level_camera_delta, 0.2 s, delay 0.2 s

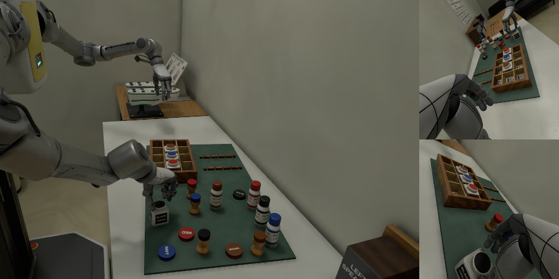R -112 552 706, 2 100 3, 59 -3 80, 47, tips 13 19 134, 25 82 135, 7 82 135, -11 43 71. L -210 425 1368, 0 100 0, -64 0 77, 60, tips 12 -13 134, 26 -89 136, 7 -89 135, -11 -44 71. Base. Camera 636, 3 43 90, 100 -7 0

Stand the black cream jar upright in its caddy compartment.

R500512500500500500476t501506500i500492500m500492500r500500500 L500500500500500500501t500500500i500500500m500500500r500500500 B500500500
